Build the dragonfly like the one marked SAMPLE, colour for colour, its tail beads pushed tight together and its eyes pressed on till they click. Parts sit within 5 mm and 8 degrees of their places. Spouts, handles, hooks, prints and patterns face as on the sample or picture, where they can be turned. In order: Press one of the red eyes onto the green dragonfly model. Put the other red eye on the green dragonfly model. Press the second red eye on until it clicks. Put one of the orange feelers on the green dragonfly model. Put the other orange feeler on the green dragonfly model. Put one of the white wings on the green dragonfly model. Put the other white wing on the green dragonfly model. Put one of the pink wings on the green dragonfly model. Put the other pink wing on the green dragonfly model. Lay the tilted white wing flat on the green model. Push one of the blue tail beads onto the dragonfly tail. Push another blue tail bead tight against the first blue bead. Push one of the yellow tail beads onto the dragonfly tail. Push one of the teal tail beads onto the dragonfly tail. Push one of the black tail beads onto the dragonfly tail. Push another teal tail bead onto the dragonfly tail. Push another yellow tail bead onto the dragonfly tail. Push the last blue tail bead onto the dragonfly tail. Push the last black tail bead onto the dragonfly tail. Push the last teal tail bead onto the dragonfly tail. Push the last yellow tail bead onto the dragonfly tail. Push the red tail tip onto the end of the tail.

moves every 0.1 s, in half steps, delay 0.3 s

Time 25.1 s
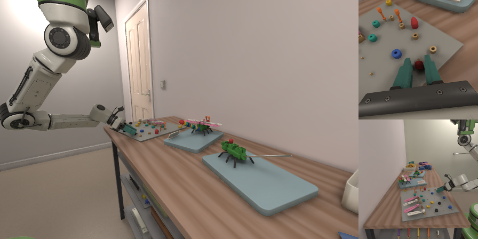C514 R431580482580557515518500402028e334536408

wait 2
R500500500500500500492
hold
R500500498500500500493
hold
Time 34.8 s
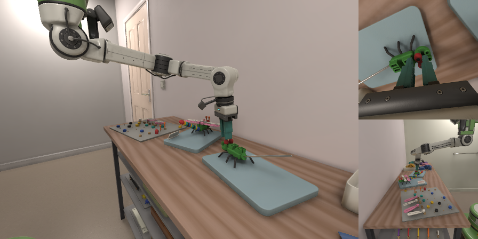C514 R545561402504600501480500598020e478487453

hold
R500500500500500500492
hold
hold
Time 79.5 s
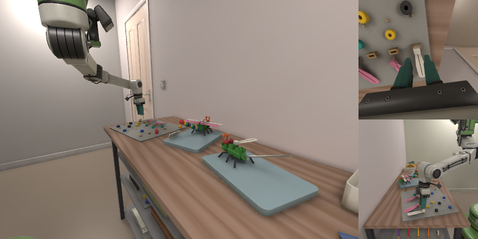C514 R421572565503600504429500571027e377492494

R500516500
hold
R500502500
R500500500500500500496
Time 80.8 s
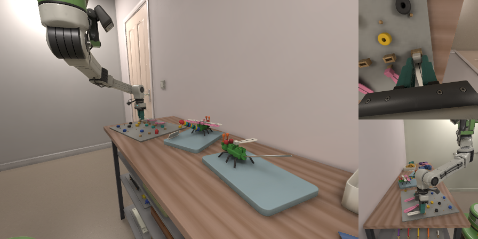C514 R421579565503600504429500571019e380496494

hold
hold
R500502500500500500506
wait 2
R500480498
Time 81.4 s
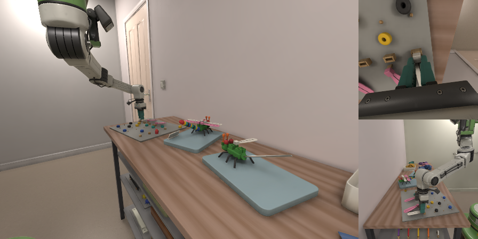C514 R421578565503600504429500571015e380496494

R503456495
R514432482e470458504
R528424466500502500500e464452501
R536436451500510500500e465462499
R539458446500518500500e475478497
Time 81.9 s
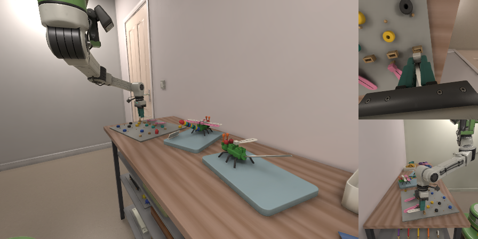C514 R422570563503600504429499571015e376491494

R536476453498530498500e486486498
R533484459500540498500
R538488452500544498500
R548488439500544498500
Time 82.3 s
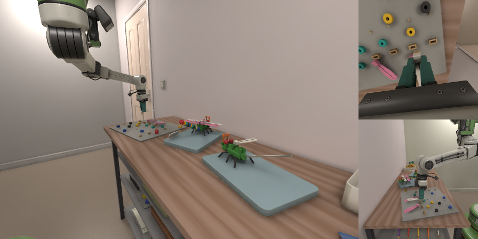C514 R431560552504600504443500582015e370485494

R559486427500544498500e498492500
R563484418500546498500e505488503
R565484416500546498500e509488505
R563484416500546498500e515510504
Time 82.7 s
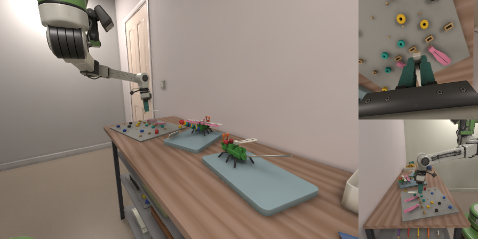C514 R440557540506600503468500595015e369484494

R563484416500544498500e521524503
R565484416500544498500e529518506
R565484416498546498500e534502509
R563486416498546498500e542494512
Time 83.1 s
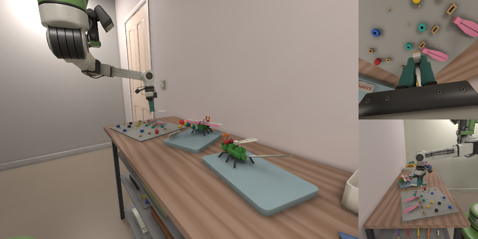C514 R454554522508600500502499600015e372485495

R563484416500544498500
R563484416500544498500
R563484416498546498500
R563486416498546498500e564498509
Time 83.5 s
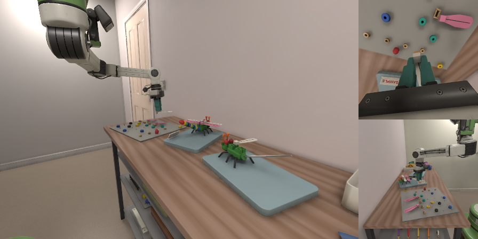C514 R467551504509600497535500594015e380484497

R563484416498544498500e568490509
R563484416498544498500e572490506
R563484416498546498500
R563484416498546498500
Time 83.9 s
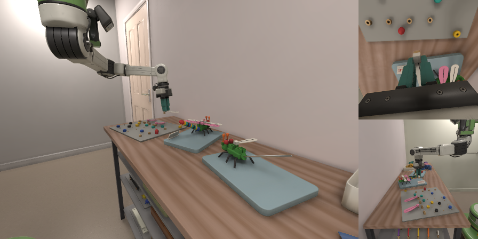C514 R481548486508599493565500576015e394484499

R561484417498544498500
R561484417498544498500e583492490
R561484417498544498500e593490483
R563484416498544498500e590490479
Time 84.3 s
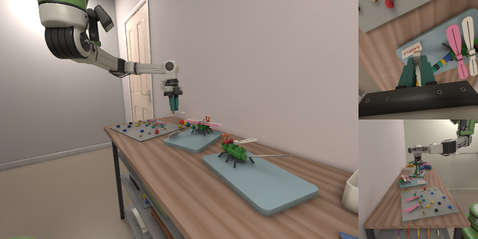C514 R494544467506599489587500550015e412483498

R563486416498544498500
R561484417498546500500
R561484417498546500500
R561484419498544498500e589492455
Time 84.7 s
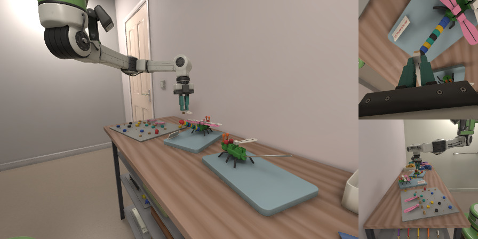C514 R507541449502599486598500519015e432481493

R559484419496544499500e588488449
R559484419496544501500e589488441
R559488419498544500500e584492436
R558490421498544498500e581494430
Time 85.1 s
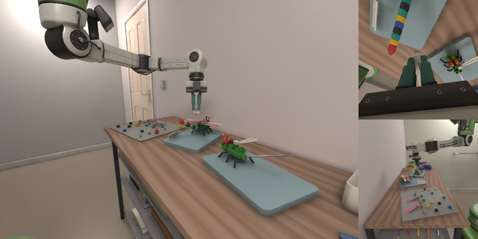C514 R520538431497599484599501485015e451480483

R554496426498544500500e571494430
R551500430498544500500
R548508437498544500500
R544514441498544500500
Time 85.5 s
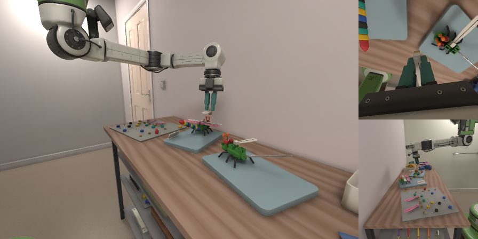C514 R533536414491598484588501453015e469478468

R539526446498546500500
R534534453500546500500
R527548464500544500500
R520558473498542500500
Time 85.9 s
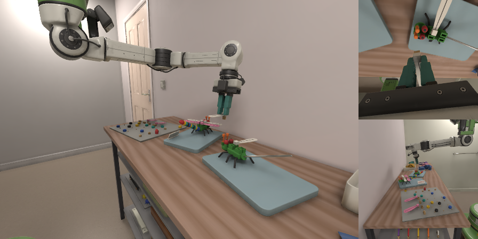C514 R543540400484598487564501423015e480480451

R510556486498534500500e515518460
R503542495500524500500
R500524500500512500500
hold
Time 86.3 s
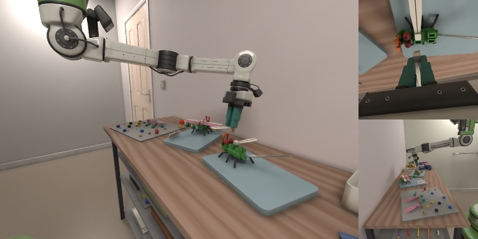C514 R547550395480598491543500409015e485484439

hold
hold
hold
hold
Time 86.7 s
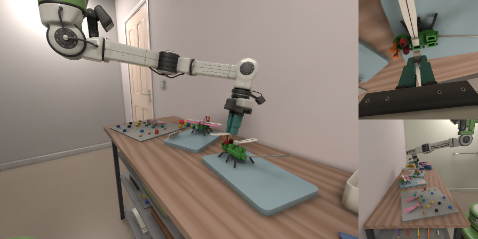C514 R547554395480598492538500407015e486485437

R500498500
hold
R500498500
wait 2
R500510500498498502500
R498520500499496504500
R498526500
R500524500500500502500
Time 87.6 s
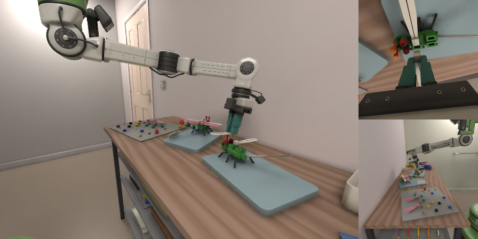C514 R547554395479598492538500408015e486486437

R500518500
R500512500
R500510500
R500510500
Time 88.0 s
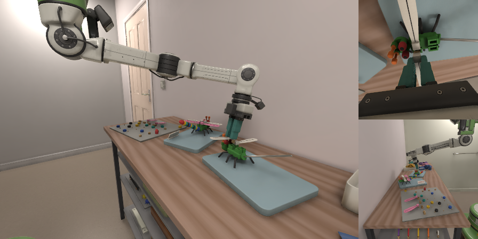C514 R547559395477597491539501408015e486489434

R500514500
R500522500
R500526500
R500526500
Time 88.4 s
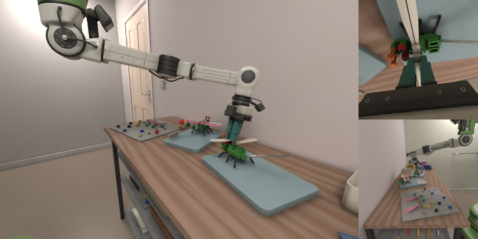C514 R547560395478597491539501408015e486489434

R500520502
R500512502
hold
hold
